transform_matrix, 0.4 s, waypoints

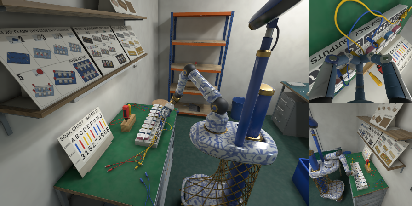R 479 -218 83, 47 55 -69, 52 46 72, 0, tips 0 -8 131, 8 2 135, -8 2 135. Base. Camera 251 1033 837, 21 -88 -43, -97 -23 0
matrix: -0.712 0.517 0.475 0.479 0.699 0.462 0.546 -0.218 0.063 0.720 -0.691 0.083; gripper: 0.000; thumb: 0.000 -0.008 0.131; index: 0.008 0.002 0.135; middle: -0.008 0.002 0.135
base: 0.000 0.000 0.000

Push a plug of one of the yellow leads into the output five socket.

matrix: -0.689 0.513 0.512 0.478 0.717 0.381 0.583 -0.224 0.104 0.769 -0.631 0.087; thumb: 0.000 -0.005 0.129; index: -0.005 -0.003 0.124; middle: 0.006 -0.003 0.124
